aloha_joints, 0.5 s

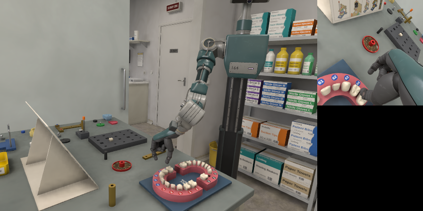R joints 32 4 -11 67 -27 -107 101, 577 -241 96, 1 1 -100, -18 -98 -1, 20, tips 15 23 124, 15 71 126, 6 44 69, -10 41 62, -22 39 56. Torso joints 905. Base. Camera 1257 -7 459, -92 -34 -21, -36 93 4
[0.565, 0.065, -0.196, 1.161, -0.469, -1.868, 1.765, 0.21, 0.015, 0.023, 0.124, 0.015, 0.071, 0.126, 0.006, 0.044, 0.069, -0.010, 0.041, 0.062, -0.022, 0.039, 0.056, 0.905, 0.000, 0.000, 0.000]

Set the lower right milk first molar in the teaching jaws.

[0.228, 0.467, -0.097, 1.674, -0.126, -1.618, 1.200, 0.21, 0.015, 0.022, 0.124, 0.015, 0.072, 0.126, 0.006, 0.044, 0.074, -0.010, 0.041, 0.066, -0.021, 0.039, 0.059, 0.906, 0.000, 0.000, 0.000]
